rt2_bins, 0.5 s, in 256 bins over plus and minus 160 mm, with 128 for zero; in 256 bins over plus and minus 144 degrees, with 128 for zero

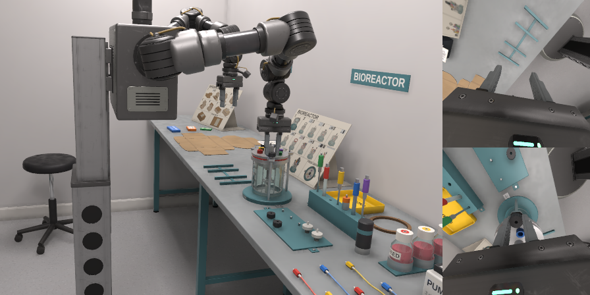R 491 -86 197, 0 0 -100, -97 22 0, 26. L 455 307 307, 0 0 -100, -92 -39 0, 60. Base. Camera -116 -1385 552, 30 92 -24, 95 -30 5

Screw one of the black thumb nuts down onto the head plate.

0 128 129 128 128 128 71 223 128 128 128 128 128 128 116 128 128 128
